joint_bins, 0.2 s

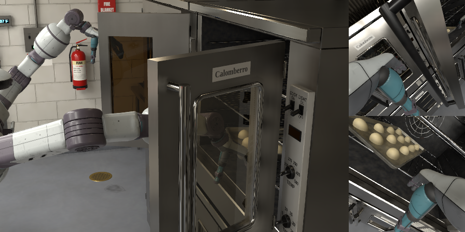R joints -43 142 50 68 -78 46 -153, 939 -353 -26, 1 -1 -100, 100 -1 1, 119, tips 21 -14 152, 30 130 154, 6 125 156. L joints 137 78 -73 92 97 -87 4, 604 536 273, 17 -5 -98, -95 26 -18, 119, tips 21 14 152, 30 -130 154, 6 -130 154. Torso joints 512. Camera 294 -1818 705, 26 92 -30, 96 -27 0

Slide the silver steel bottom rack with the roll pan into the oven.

134 124 124 138 124 128 135 255 128 128 128 128 128 128 128 130 128 128 129 129 134 128 127 133 255 128 128 128 128 128 128 128 128 128 128
